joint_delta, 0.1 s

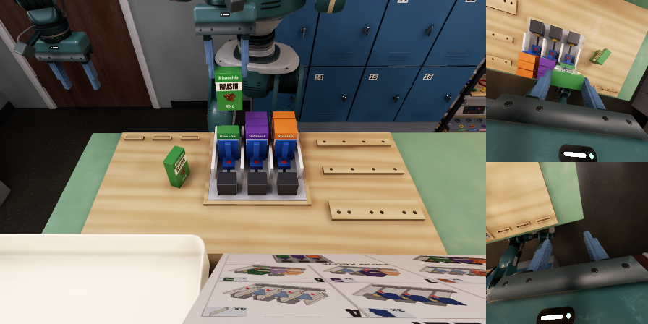R joints 102 75 -97 111 -85 94 -154, 401 -363 1043, -1 -1 -100, 18 -98 1, 62. L joints 116 18 -95 108 -80 89 -78, 405 20 1127, 25 6 -97, 24 -97 0, 55. Torso joints 436. Base. Camera 903 164 1447, -63 -15 -76, -21 98 -1

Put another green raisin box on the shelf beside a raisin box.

R499499500499499499500500 L477476484552469470556494 B500500500
